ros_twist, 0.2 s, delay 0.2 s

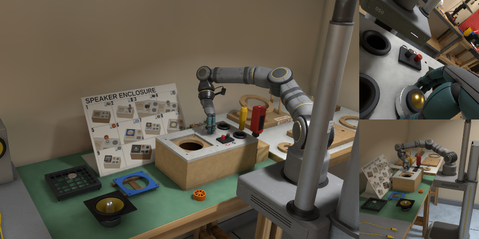R 479 63 140, -1 0 -100, -86 51 0, 46, tips 13 9 105, 20 68 106, 6 68 105. Base. Camera -555 937 729, 76 -53 -38, -56 -83 5

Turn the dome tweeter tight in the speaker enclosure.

twist: {linear: {x: -0.001, y: 0.004, z: 0.000}, angular: {x: -0.01, y: 0.01, z: -1.82}}
gripper: {position: 0.030}
thumb: {thumb_x: 0.000, thumb_y: 0.000, thumb_z: 0.000}
index: {index_x: 0.000, index_y: -0.006, index_z: 0.000}
middle: {middle_x: 0.001, middle_y: -0.010, middle_z: -0.001}
cmd_vel: {linear: {x: 0.000, y: 0.000}, angular: {z: 0.00}}
